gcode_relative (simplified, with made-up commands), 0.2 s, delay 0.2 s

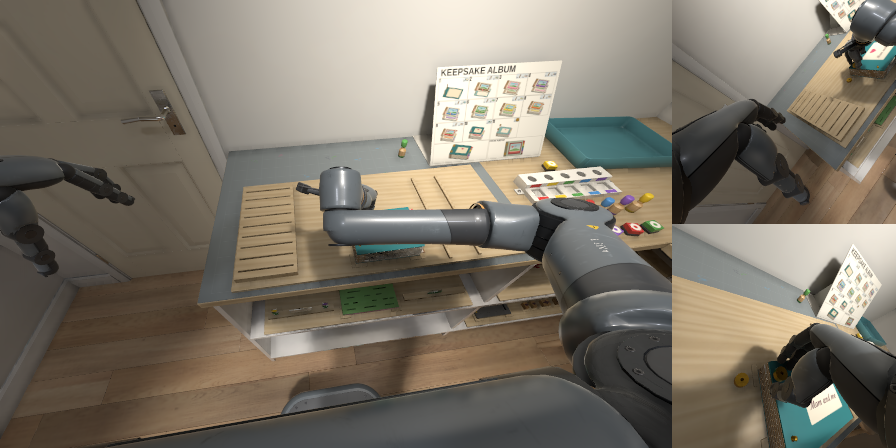R 531 -115 73, 1 -1 -100, 78 -62 1, 31, tips 17 22 123, 26 71 124, 6 70 124, -13 41 64. L 372 294 307, 0 1 -100, -94 34 0, 96, tips 17 13 122, 29 -106 123, 6 -107 125, -18 -107 121. Base. Head -8 52. Camera 124 -10 574, 61 -9 -79, -14 -99 0

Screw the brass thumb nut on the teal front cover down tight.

T1 G91 G1 X0.3 Y0.0 Z0.5 A-0.1 B0.1 C12.0 S22.5
T1 M100 (thumb) 0.9 3.6 -0.5
T1 M100 (index) -0.4 -1.8 -0.2
T1 M100 (middle) 0.0 -2.9 -0.6
T1 M100 (ring) 0.1 0.2 -1.0
